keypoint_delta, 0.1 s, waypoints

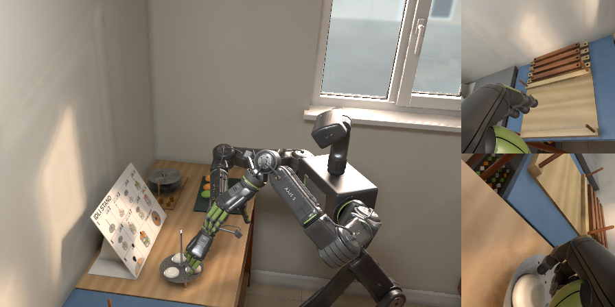R -99 1146 1321, -31 94 12, -34 0 -94, 42, tips 15 8 124, 15 86 125, 7 44 72, -9 40 63, -22 39 57. L 16 772 1078, 0 100 0, 94 0 33, 96, tips 15 12 123, 21 -106 124, 4 -106 125, -13 -107 122, -28 -104 102. Base. Camera 1194, 1 45 89, 100 -3 0

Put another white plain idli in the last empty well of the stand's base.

R500500500502500504499500496t500499500i500500500m500500502r499500503l501501503 L500500500500500500500500500 B500500500
